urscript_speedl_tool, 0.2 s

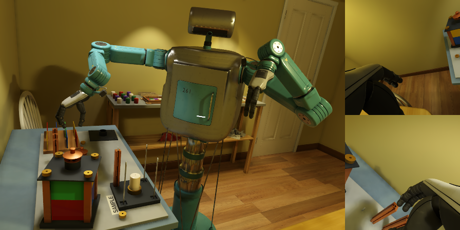R -363 367 932, 0 100 1, -90 1 -43, 44, tips 15 17 125, 24 76 126, 6 76 125. L 288 196 801, 0 100 0, 42 0 91, 96, tips 15 12 123, 21 -106 124, 4 -106 125. Base. Camera 1384, 3 29 96, 99 -11 0

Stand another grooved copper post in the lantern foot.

speedl(in_tool([-0.186, 0.173, 0.051, 0.00, 0.00, 0.00]), a=5) # right
rq_move(137) # right
set_thumb([0.000, 0.000, 0.000]) # right
set_index([0.000, 0.000, 0.000]) # right
set_middle([0.000, 0.000, 0.000]) # right
speedl(in_tool([0.000, 0.000, 0.000, 0.00, 0.00, 0.00]), a=5) # left
rq_move(0) # left
set_thumb([0.000, 0.000, 0.000]) # left
set_index([0.000, 0.000, 0.000]) # left
set_middle([0.000, 0.000, 0.000]) # left
set_base([0.000, 0.000, 0.00])
